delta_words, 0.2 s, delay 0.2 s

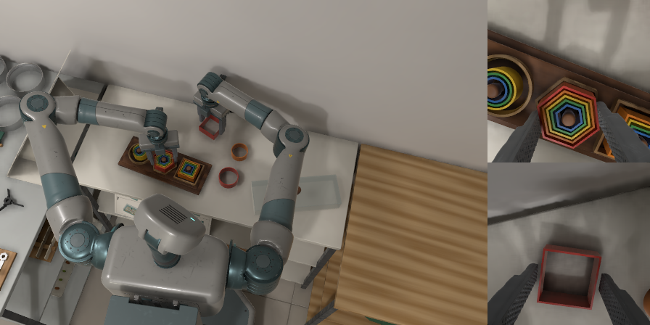R -60 1601 921, 0 100 0, 81 0 -58, 82. L -229 1580 760, 0 100 -1, 99 0 15, 71. Base. Camera 1633, 3 90 43, 100 -4 0

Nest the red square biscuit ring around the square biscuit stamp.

R left 1 down 3 tipaway 0 L down 5 tipaway 0 close 4 B500500500
